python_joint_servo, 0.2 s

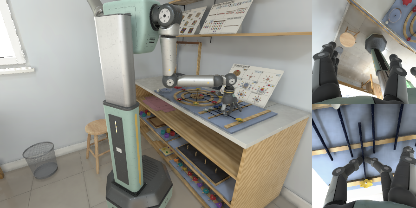R joints 0 -5 62 100 2 -91 -32, 275 -568 831, 8 -6 -99, 84 -53 10, 0, tips 0 -11 144, 23 93 137, 0 7 146, -23 93 137. L joints 161 52 -139 121 -84 39 -127, 411 330 1315, 0 0 -100, 0 -100 0, 126, tips 0 76 145, 23 -74 147, 0 -74 147, -23 -74 147. Torso joints 889. Base. Camera -792 -690 1308, 78 50 -38, 53 -85 -2
right.servo_j([0.005, -0.079, 1.076, 1.745, 0.030, -1.584, -0.551])
right.gripper.move(0.000)
right.move_thumb(0.000, -0.011, 0.144)
right.move_index(0.023, 0.093, 0.137)
right.move_middle(0.000, 0.007, 0.146)
right.move_ring(-0.023, 0.093, 0.137)
left.servo_j([2.814, 0.905, -2.423, 2.109, -1.459, 0.680, -2.214])
left.gripper.move(0.126)
left.move_thumb(0.000, 0.076, 0.145)
left.move_index(0.023, -0.074, 0.147)
left.move_middle(0.000, -0.074, 0.147)
left.move_ring(-0.023, -0.074, 0.147)
torso.move(0.889)
base.move(0.000, 0.000, 0.000)

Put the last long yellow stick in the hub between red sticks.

right.servo_j([0.005, -0.081, 1.076, 1.760, 0.030, -1.597, -0.551])
right.move_thumb(0.000, -0.006, 0.142)
right.move_index(0.023, 0.090, 0.140)
right.move_middle(0.000, -0.002, 0.142)
right.move_ring(-0.023, 0.086, 0.141)
